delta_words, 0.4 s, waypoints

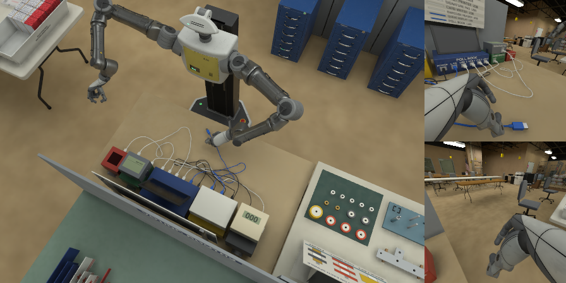R -745 1616 1032, 2 85 -53, -100 0 -5, 10, tips 17 32 122, 18 70 123, 7 47 80, -11 43 71. L -100 1780 871, -43 77 48, 75 1 66, 12, tips 16 -31 122, 18 -71 124, 7 -47 80, -11 -44 71. Base. Camera 1838, -5 90 43, 100 5 0

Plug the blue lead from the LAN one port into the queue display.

R right 0 tipaway 0 close 1t500500500i500500500m500500500r500500499 L left 8 down 29 away 40 cw 15 open 1t500500500i500500500m500500500r500500499 B500500500
